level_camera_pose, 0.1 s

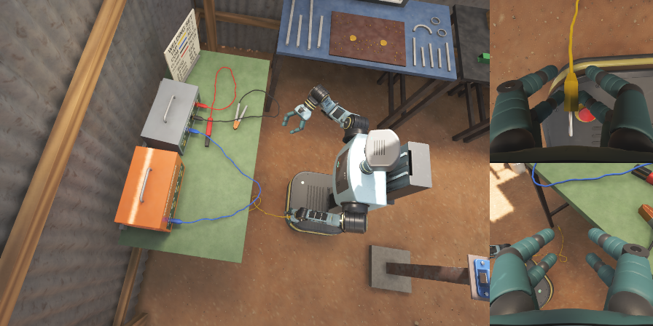R 289 1272 603, -59 60 -54, -67 0 74, 40, tips 19 -28 131, 19 28 131, -19 28 131, -19 -28 131. L 410 1914 229, -17 99 4, 21 -1 98, 32, tips 19 24 131, 19 -24 131, -19 -15 130, -19 15 130. Base. Camera 2204, 5 95 31, 100 -5 0
R572818401441560446433500574040t500500500i500500500m500500500r500500500 L602978307483599504521499598032t500500500i500500500m500500500r500500500 B500500500

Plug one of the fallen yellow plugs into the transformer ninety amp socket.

L600969305481598504521500598032m500523488r500477488
